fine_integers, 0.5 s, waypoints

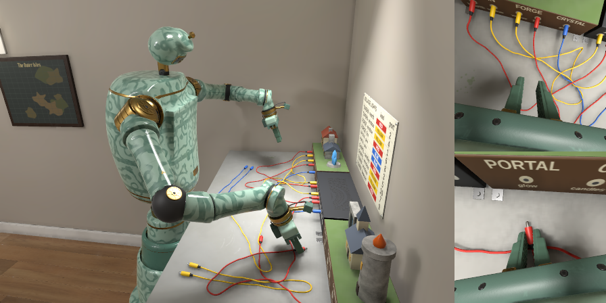R 554 -264 15, 41 12 -90, 29 -96 0, 11. L 468 328 168, 34 -1 -94, -2 -100 0, 21. Base. Camera 518 -1057 641, -20 91 -36, 98 20 -5
55440,-26357,1512,-29723,-4427,-6658,1109,46817,32819,16768,30901,-240,5396,2117,0,0,0

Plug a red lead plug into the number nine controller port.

58267,-25336,3842,-29770,-4370,-6649,0,46871,32808,16771,30903,-241,5392,2117,-4,8,2
